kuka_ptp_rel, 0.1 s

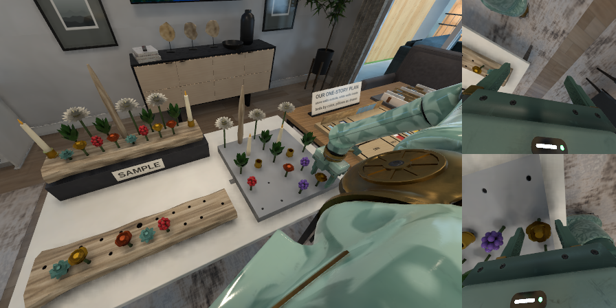R joints 53 105 -99 99 107 -46 -68, 183 -609 50, 0 0 -100, -94 33 0, 63. L joints 137 90 -118 122 144 -128 79, 326 424 309, 0 0 -100, 0 100 0, 110. Torso joints 399. Base. Head -43 44. Camera 106 -56 606, 52 -49 -70, -68 -73 0

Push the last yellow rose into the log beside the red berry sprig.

R: PTP_REL {A1 0.01, A2 -0.07, A3 0.03, A4 -0.06, A5 0.04, A6 -0.06, A7 0.03}
R: GRIP(39.6)
